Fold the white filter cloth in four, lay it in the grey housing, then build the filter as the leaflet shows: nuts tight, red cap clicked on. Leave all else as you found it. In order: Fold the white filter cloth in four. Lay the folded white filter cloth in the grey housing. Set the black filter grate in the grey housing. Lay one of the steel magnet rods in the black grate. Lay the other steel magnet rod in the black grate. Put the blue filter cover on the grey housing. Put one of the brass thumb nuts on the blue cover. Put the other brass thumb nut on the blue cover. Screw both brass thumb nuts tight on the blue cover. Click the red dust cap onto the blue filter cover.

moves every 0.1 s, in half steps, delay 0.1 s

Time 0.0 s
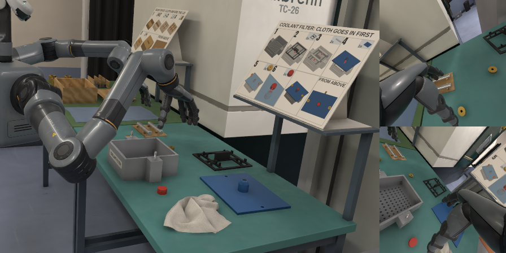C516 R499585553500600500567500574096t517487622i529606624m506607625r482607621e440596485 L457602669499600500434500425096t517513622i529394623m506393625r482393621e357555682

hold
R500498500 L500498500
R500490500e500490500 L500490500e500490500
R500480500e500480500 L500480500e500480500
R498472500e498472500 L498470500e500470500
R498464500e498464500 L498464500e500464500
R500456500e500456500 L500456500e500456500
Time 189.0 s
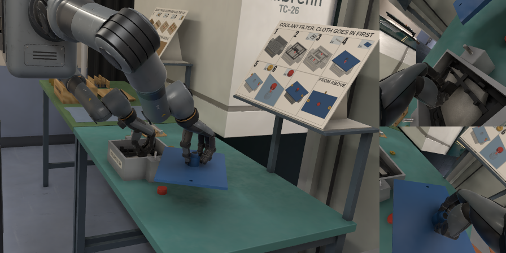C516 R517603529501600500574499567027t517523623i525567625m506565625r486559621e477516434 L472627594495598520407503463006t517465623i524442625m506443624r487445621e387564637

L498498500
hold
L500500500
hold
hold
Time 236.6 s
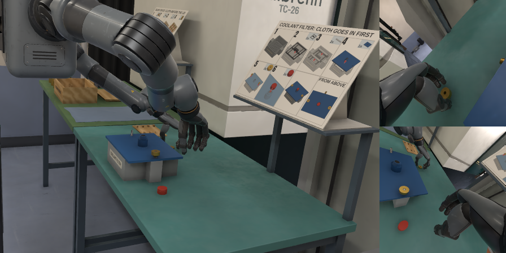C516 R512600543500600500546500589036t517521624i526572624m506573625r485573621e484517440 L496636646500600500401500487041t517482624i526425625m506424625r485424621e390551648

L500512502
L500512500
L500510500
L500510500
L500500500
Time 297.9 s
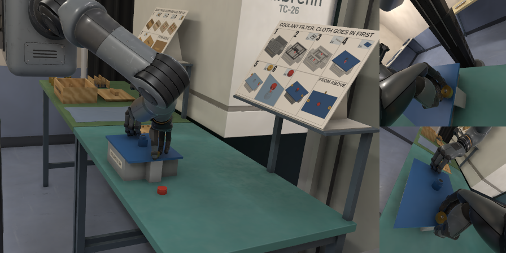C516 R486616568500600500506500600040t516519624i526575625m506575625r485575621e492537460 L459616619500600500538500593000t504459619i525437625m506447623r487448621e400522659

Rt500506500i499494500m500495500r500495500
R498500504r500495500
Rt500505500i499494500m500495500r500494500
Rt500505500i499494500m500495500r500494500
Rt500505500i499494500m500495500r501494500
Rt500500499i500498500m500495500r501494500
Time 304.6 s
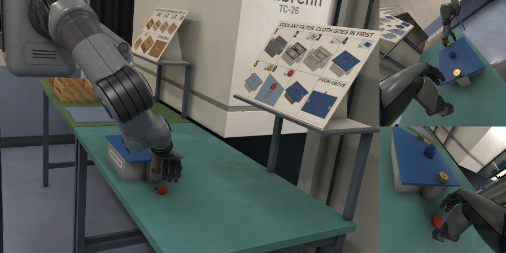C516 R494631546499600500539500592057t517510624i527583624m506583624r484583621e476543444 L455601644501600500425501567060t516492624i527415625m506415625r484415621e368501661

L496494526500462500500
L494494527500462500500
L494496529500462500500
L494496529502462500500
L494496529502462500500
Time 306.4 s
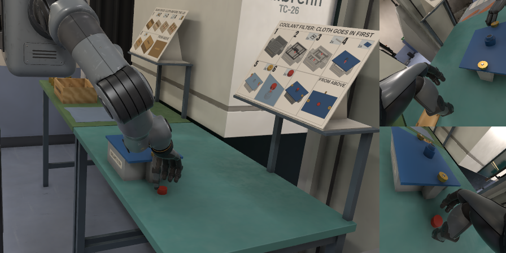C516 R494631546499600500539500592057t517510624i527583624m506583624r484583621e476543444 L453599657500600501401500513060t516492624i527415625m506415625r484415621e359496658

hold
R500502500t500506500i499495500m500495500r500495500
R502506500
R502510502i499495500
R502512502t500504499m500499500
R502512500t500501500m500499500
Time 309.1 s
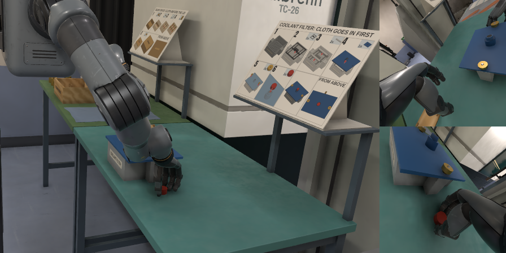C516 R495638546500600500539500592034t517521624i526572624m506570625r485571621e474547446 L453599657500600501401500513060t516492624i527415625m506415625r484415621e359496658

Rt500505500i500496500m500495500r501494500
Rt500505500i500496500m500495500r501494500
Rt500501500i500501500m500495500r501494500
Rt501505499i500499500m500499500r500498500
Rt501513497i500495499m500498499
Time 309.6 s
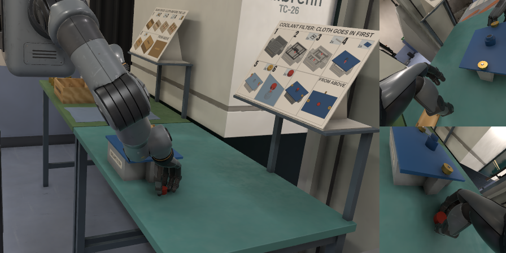C516 R495638546500600500539500592026t517523624i525568625m506564625r486561621e474547446 L453599657500600501401500513060t516492624i527415625m506415625r484415621e359496658

Rt501516496i499493498m500497498
hold
Rt501514497i499491498m500494498r500499500
hold
hold
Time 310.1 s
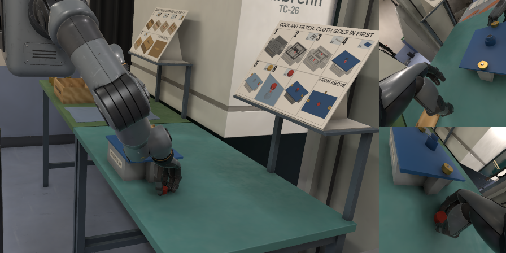C516 R495638546500600500539500592023t516526623i525568625m506564625r486560621e474547446 L453599657500600501401500513060t516492624i527415625m506415625r484415621e359496658

hold
R500472500
R498442504500498500500
R493422515500496500500t502515496
R486414523500494500500t502514497m500495498
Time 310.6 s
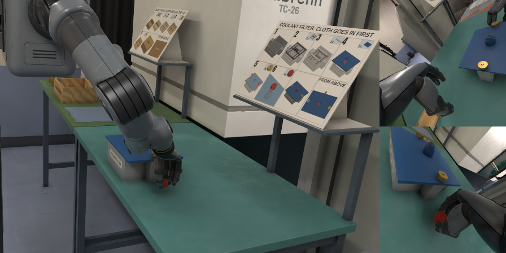C516 R495630547500600500538500593023t516526624i525568625m506564625r486560621e476544444 L453599657500600501401500513060t516492624i527415625m506415625r484415621e359496658

R484408531500494500500t502515496
R483410536500494500500
R476422548500490500500t502514497
R469438561500486500500e537494541
R462462575500484500500e539514561
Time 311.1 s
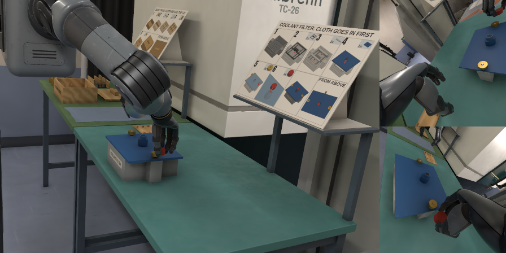C516 R489606559501600501529499596023t516526624i525568625m506564625r486560621e485535448 L453599657500600501401500513060t516492624i527415625m506415625r484415621e359496658

R459482584500482500500
R457494588500482502500
R457498588500482500500t502516496i499490498m500494498
R457498588500482500500t502518495i499489497
R459500584500482500500t502519494i499488496m500493497
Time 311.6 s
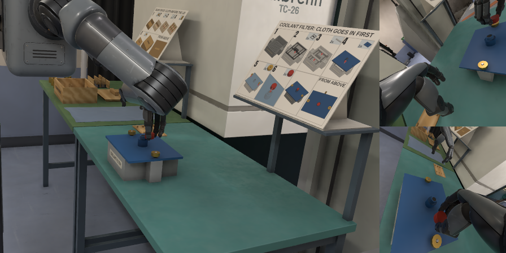C516 R477603583500600500513500599023t517526624i525568625m506564625r486560621e493544470 L453599657500600501401500513060t516492624i527415625m506415625r484415621e359496658

R466498571500486500500
R474498552502490500500i499488497
R486500527502494500500
R496500506
hold
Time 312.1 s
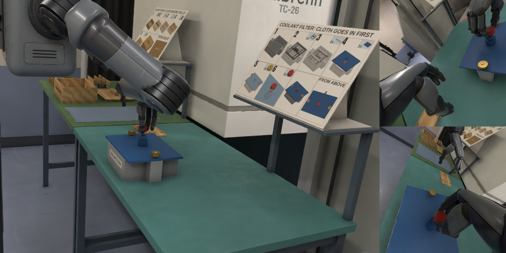C516 R471603595500600500504500600023t516527623i525568625m506564624r486560621e494547483 L453599657500600501401500513060t516492624i527415625m506415625r484415621e359496658

hold
hold
hold
hold
R500502500
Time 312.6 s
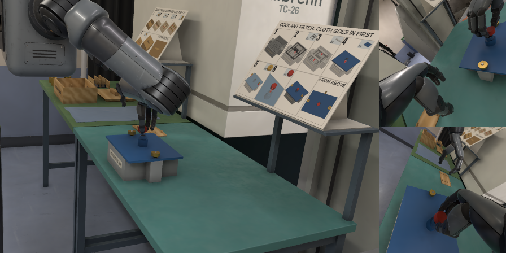C516 R471603594500600500505500600023t516527623i525568625m506564624r486560621e494547483 L453599657500600501401500513060t516492624i527415625m506415625r484415621e359496658

R502506500
R502510500
R502512500e502498502
R504512500
R504510498
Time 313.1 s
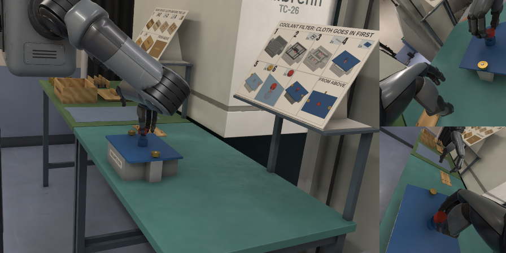C516 R472606594500600500505500600023t516527623i525568625m506564624r486560621e494547483 L453599657500600501401500513060t516492624i527415625m506415625r484415621e359496658

R502510498
R502510498
R502512500
R502512500
R502510500
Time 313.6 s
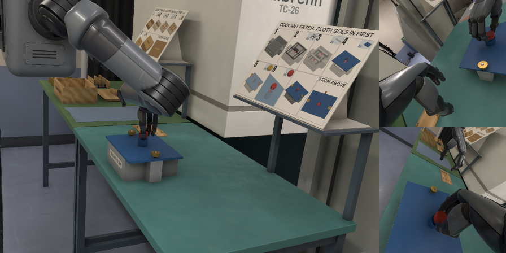C516 R472609594500600500505500600023t516527623i525568625m506564624r486560621e493548483 L453599657500600501401500513060t516492624i527415625m506415625r484415621e359496658

R500510500
R500512500
R500514500
R500518500t504519495m500494498
R502500502
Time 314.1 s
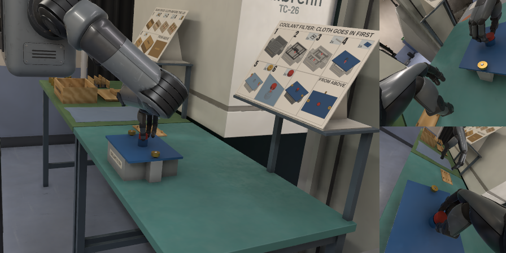C516 R472610594500600501504499600023t516526623i525566624m506563624r486560621e492549483 L453599656500600501401500513060t516492624i527415625m506415625r484415621e359496658

R502498500
hold
hold
hold
hold
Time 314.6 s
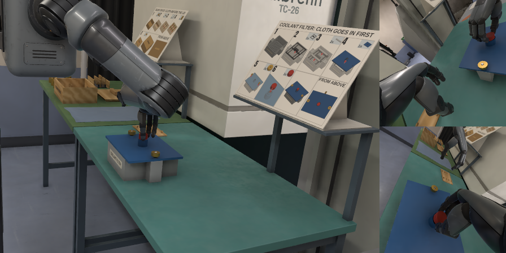C516 R473610594500600501504499600023t517526623i525567625m506563624r486560621e493548483 L453599657500600501401500513060t516492624i527415625m506415625r484415621e359496658

R500498500
R500494500
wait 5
Rt501510498i500494498m500497499
R500498502t500501500i500500501m500500501
Rt500499500i500501500m500501500r500501500
R500498500t500499500i500502500m500502500r500502500
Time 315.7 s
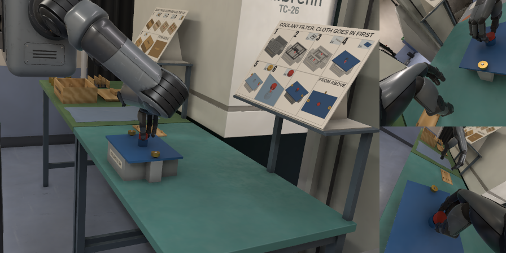C516 R473610594500600501504499600025t517524624i525568625m506564625r486560621e493548483 L453599657500600501401500513060t516492624i527415625m506415625r484415621e359496658

Rt500499499i500502499m500503499r500503500
R500496498t500498500i500503500m500503500r500504500
R502470496t500493500i501508500m500510500r499512500
R509448487500504500500t500488500i501512500m500515500r498518500
R529456460498510500500t500487500i501513500m500516500
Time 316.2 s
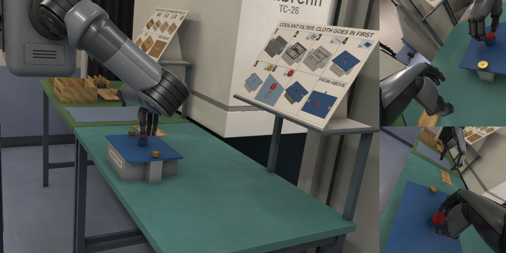C516 R473605594500600501505499600038t516519624i526574625m506572625r485569622e494546481 L453599657500600501401500513060t516492624i527415625m506415625r484415621e359496658

R551478432498516500500t500492500r499512499
R562492419500520502500
R563498417500520500500
R563498417500520500500e486456421
R564498419500520500500
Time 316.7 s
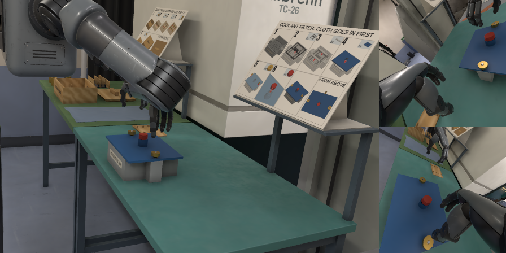C516 R486600577500600500519500598060t516509624i527585625m506585625r484585621e493539464 L453599656500600501401500513060t516492624i527415625m506415625r484415621e359496658

R564498419498522500500
R561500417498522500500
R563500417500520500500
R562500421500518500500
R553500433498516500500
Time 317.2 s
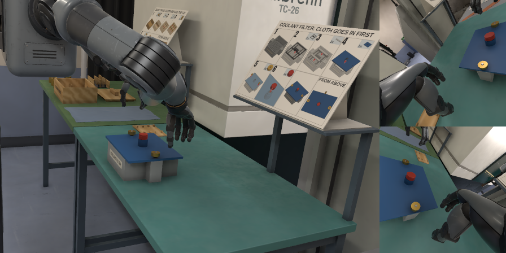C516 R503600555500600500538500593060t516508624i527585625m506585625r484585621e486526445 L453599657500600501401500513060t516492624i527415625m506415625r484415621e359496658

R538500449498514500500
R522500472
hold
hold
hold
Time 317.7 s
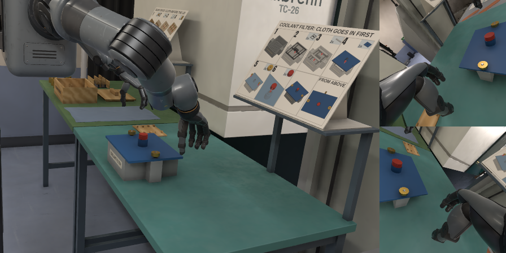C516 R512600543500600500546500589060t516508624i527585625m506585625r484585621e482520439 L453599657500600501401500513060t516492624i527415625m506415625r484415621e359496658

hold
hold
hold
hold
hold
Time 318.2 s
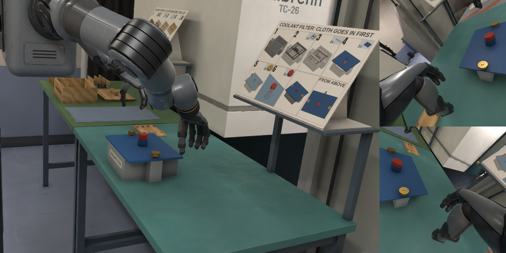C516 R512600543500600500546500589060t516508624i527585625m506585625r484585621e482520439 L453599657500600501401500513060t516492624i527415625m506415625r484415621e359496658

hold
hold
hold
hold
hold
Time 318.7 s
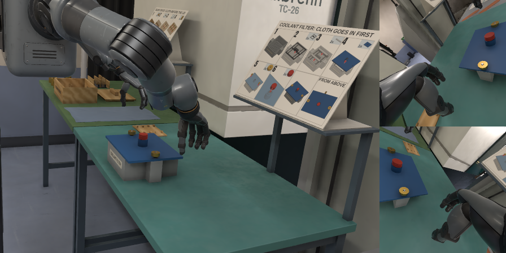C516 R512600543500600500546500589060t516508624i527585625m506585625r484585621e482520439 L453599657500600501401500513060t516492624i527415625m506415625r484415621e359496658

done
